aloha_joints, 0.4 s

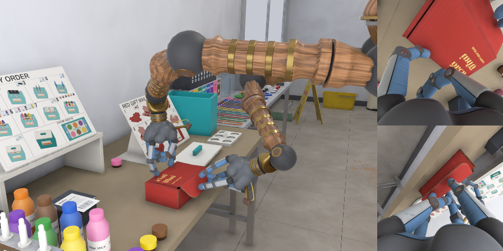R joints 6 78 -128 121 14 -108 133, 569 52 830, 86 -5 -51, 51 -3 86, 0, tips 0 28 160, 33 7 190, -1 36 191, -34 4 189. L joints 15 96 -119 72 109 -68 48, 762 42 853, -9 0 -100, -99 5 9, 0, tips 0 -35 115, 47 0 179, 0 7 140, -46 -1 179. Torso joints 301. Base. Camera 160 1099 1377, 41 -87 -29, -90 -43 0
[0.253, 1.673, -2.073, 1.265, 1.909, -1.185, 0.846, 0.00, 0.000, -0.035, 0.115, 0.047, 0.000, 0.179, 0.000, 0.007, 0.140, -0.046, -0.001, 0.179, 0.104, 1.362, -2.226, 2.120, 0.238, -1.877, 2.315, 0.00, 0.000, 0.028, 0.160, 0.033, 0.007, 0.190, -0.001, 0.036, 0.191, -0.034, 0.004, 0.189, 0.301, 0.000, 0.000, 0.000]

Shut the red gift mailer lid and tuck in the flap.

[0.233, 1.668, -2.084, 1.215, 1.929, -1.190, 0.805, 0.00, 0.000, -0.034, 0.120, 0.048, 0.000, 0.178, 0.000, 0.014, 0.130, -0.048, -0.001, 0.178, 0.129, 1.398, -2.160, 2.183, 0.295, -1.898, 2.274, 0.00, 0.000, 0.030, 0.157, 0.032, 0.006, 0.189, -0.001, 0.034, 0.190, -0.031, 0.003, 0.188, 0.302, 0.000, 0.000, 0.000]
